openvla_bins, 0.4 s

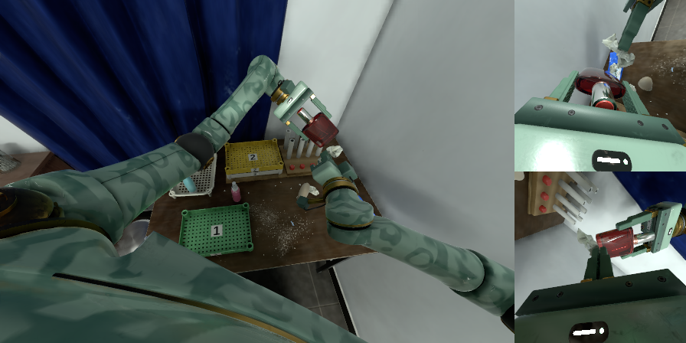R 192 -42 478, 11 -63 77, -76 -55 -35, 2. L 173 -135 509, 74 65 14, -65 65 41, 76. Base. Head 24 53. Camera 637, 0 -61 -79

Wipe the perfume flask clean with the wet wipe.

100 85 131 114 116 119 5 128 128 128 111 116 120 153 128 128 128 128 128
